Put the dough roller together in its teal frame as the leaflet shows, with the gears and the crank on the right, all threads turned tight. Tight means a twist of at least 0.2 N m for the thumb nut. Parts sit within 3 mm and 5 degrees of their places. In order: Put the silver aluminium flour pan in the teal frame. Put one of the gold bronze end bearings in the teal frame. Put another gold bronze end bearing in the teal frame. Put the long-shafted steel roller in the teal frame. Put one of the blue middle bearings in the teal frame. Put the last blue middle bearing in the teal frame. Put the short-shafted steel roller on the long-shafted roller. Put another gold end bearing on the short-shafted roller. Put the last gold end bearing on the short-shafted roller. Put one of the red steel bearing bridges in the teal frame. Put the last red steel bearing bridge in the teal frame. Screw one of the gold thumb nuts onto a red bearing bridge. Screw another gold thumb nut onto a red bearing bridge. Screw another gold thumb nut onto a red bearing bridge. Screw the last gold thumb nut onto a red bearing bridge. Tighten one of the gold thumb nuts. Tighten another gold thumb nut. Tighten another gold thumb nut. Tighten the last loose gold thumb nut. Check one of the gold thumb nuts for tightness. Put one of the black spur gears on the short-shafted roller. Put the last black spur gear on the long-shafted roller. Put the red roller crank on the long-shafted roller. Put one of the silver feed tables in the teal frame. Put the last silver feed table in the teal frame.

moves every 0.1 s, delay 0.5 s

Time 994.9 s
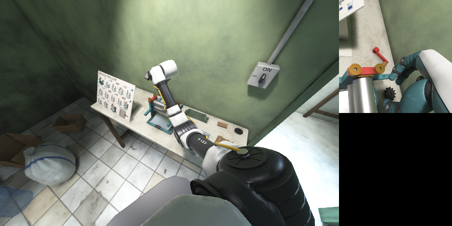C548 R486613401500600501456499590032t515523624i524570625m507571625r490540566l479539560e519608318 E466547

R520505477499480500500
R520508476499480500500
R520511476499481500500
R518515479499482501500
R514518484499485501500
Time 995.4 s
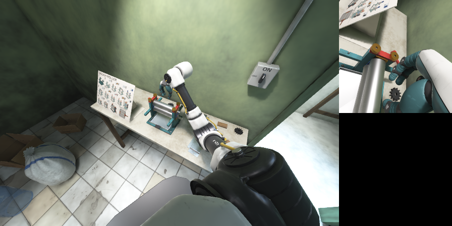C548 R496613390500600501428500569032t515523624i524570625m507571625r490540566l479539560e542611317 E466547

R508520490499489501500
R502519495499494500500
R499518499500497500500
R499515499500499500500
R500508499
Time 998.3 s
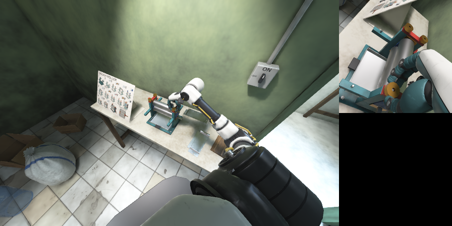C548 R508629378500600500419500559019t515529624i524564625m506564625r490540565l478539559e574608307 E466547

R499498499500520499500
R499498499500520499500r500501497l500501498
R499498499500520499500
R499498499500520500500
R499498499500521500500r499501498l500501498
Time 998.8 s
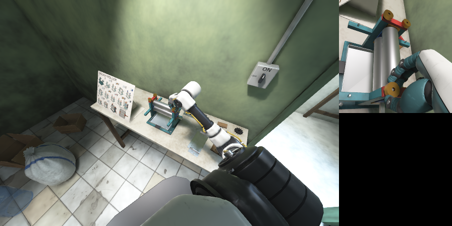C548 R508629378499600500445500584019t515530624i524564625m506564625r490540561l479540555e567616302 E466547

R499498499500520499500t502524491i498488496m500487495
R499498499500520499500t502526490
R499498499501520499500t502527489i498487495m499486494r500502499
R500498499501520500500t503530488i497485495m499484493
R500498499500519500500
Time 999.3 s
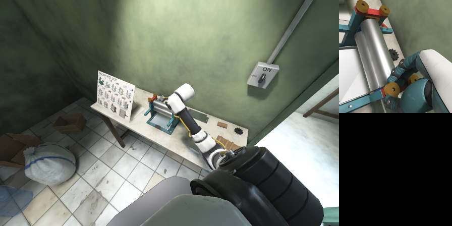C548 R508629378499600500479500598019t515530624i524564625m506563625r490541558l479541552e551624299 E466547

R500498499500512499500t503523492i498489497m500488495
R500498499500505499500t502521493i498490497m499489496
R500498499t503523491i498489496m499488495
Rt503526490i498488495m499487494
Rt504529489i498486495m500485494
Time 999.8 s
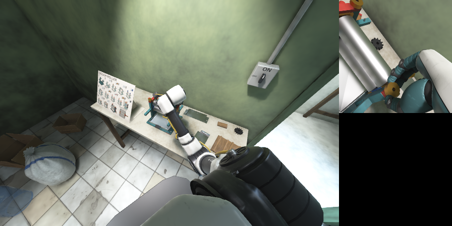C548 R508629378499600501514500599018t515530624i524563625m506563625r490543556l478542551e536627296 E466547

Rt502515495i499493498m500493497
Rt500500501i500500501m500500501
Rt500498500i500503500m499502500
Rt500496500i499504500m500504500
Rt500494499i500508499m500508499r500499502l500499501
Rt500494499i500507500r500496504l501497503
Rt500497500i500503500m500504500r500499505l500499504
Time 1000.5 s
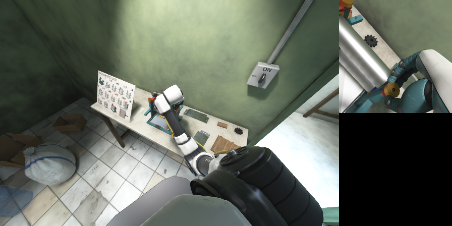C548 R508629378500600500522500598019t515529624i524563625m506563625r490543556l478542551e531627296 E466547

Rr500499503l500499503
R499498498500496500500m500499500r500500506l500499506
R499498499500489500500t500501500
R500499499500483500500r500499505
R500499499500481500500r500500502
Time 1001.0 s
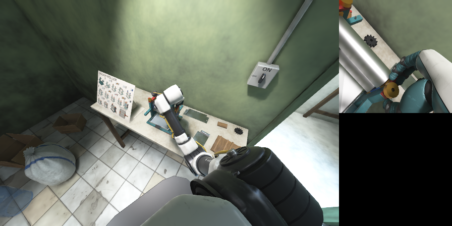C548 R508629378500600500522500598034t515522624i524572625m506571625r490541558l478540553e531627296 E466547

R500498498500482500500
R499498498500482500500
R499498499500482501500
R499498499500482501500
R499498499500482500500
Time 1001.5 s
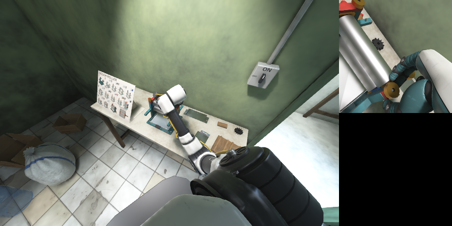C548 R508629378500600500505500600033t515522624i523571625m506571625r490540566l478539559e536627296 E466547

R499499499500481500500
R499499499500482501500
R499498499500482501500
R499498499500482500500
R499498499500482500500
